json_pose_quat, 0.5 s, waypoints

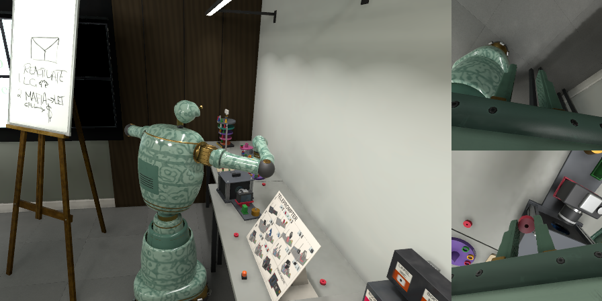R 430 -351 178, 0 -1 -100, -99 -13 0, 24. L 333 358 53, -1 0 -100, 98 -18 -1, 32. Base. Camera -946 -1205 919, 73 59 -35, 64 -77 4
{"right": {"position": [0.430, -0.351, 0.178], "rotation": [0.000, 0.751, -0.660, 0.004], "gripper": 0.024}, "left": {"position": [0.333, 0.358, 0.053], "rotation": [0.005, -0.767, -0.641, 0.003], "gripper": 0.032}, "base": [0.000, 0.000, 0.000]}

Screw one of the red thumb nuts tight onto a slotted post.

{"right": {"position": [0.419, -0.316, 0.196], "rotation": [0.001, 0.795, -0.607, 0.000], "gripper": 0.000}, "left": {"position": [0.333, 0.357, 0.053], "rotation": [0.004, -0.767, -0.641, 0.003]}}
